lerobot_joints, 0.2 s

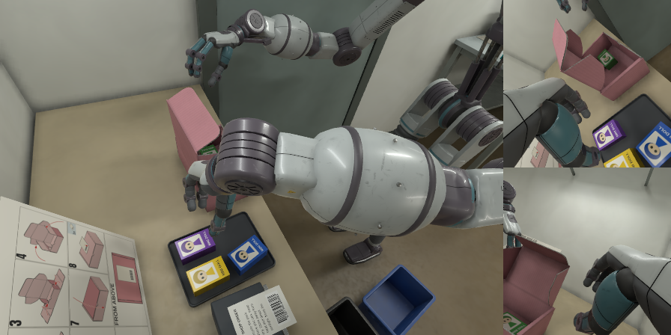R joints 26 25 -4 97 71 -39 -31, 776 -218 1001, 52 47 -71, 68 28 68, 52, tips 22 22 153, 30 94 154, 5 94 154. L joints 68 32 -47 66 73 -72 -63, 858 246 965, 21 19 -96, -24 96 13, 58, tips 21 -19 153, 30 -97 154, 6 -97 154. Torso joints 551. Base. Camera 892 565 1474, -24 -62 -75, -96 28 7
{"right_j1.pos": 26.3, "right_j2.pos": 24.9, "right_j3.pos": -4.1, "right_j4.pos": 97.3, "right_j5.pos": 70.8, "right_j6.pos": -39.0, "right_j7.pos": -30.9, "right_grip.pos": 44, "right_thumb_x.pos": 21.7, "right_thumb_y.pos": 21.6, "right_thumb_z.pos": 153.4, "right_index_x.pos": 30.0, "right_index_y.pos": 94.4, "right_index_z.pos": 154.3, "right_middle_x.pos": 5.4, "right_middle_y.pos": 94.3, "right_middle_z.pos": 154.2, "left_j1.pos": 67.8, "left_j2.pos": 32.5, "left_j3.pos": -46.8, "left_j4.pos": 66.2, "left_j5.pos": 73.2, "left_j6.pos": -71.5, "left_j7.pos": -63.1, "left_grip.pos": 48, "left_thumb_x.pos": 21.1, "left_thumb_y.pos": -19.2, "left_thumb_z.pos": 153.0, "left_index_x.pos": 29.8, "left_index_y.pos": -97.3, "left_index_z.pos": 154.1, "left_middle_x.pos": 5.8, "left_middle_y.pos": -97.1, "left_middle_z.pos": 154.4, "t1.pos": 551.1, "forward.pos": 0.0, "left.pos": 0.0, "turn_left.pos": 0.0}

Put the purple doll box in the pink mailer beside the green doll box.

{"right_j1.pos": 26.4, "right_j2.pos": 24.9, "right_j3.pos": -4.1, "right_j4.pos": 97.1, "right_j5.pos": 70.9, "right_j6.pos": -39.0, "right_j7.pos": -31.0, "right_grip.pos": 44, "right_thumb_x.pos": 21.8, "right_thumb_y.pos": 21.5, "right_thumb_z.pos": 153.4, "right_index_x.pos": 30.0, "right_index_y.pos": 94.0, "right_index_z.pos": 154.3, "right_middle_x.pos": 5.4, "right_middle_y.pos": 95.1, "right_middle_z.pos": 154.3, "left_j1.pos": 67.5, "left_j2.pos": 30.5, "left_j3.pos": -47.0, "left_j4.pos": 62.3, "left_j5.pos": 72.7, "left_j6.pos": -69.8, "left_j7.pos": -65.5, "left_grip.pos": 48, "left_thumb_x.pos": 21.3, "left_thumb_y.pos": -19.7, "left_thumb_z.pos": 153.0, "left_index_x.pos": 29.8, "left_index_y.pos": -97.5, "left_index_z.pos": 154.1, "left_middle_x.pos": 5.8, "left_middle_y.pos": -96.9, "left_middle_z.pos": 154.4, "t1.pos": 551.1, "forward.pos": 0.1, "left.pos": 0.0, "turn_left.pos": 0.0}
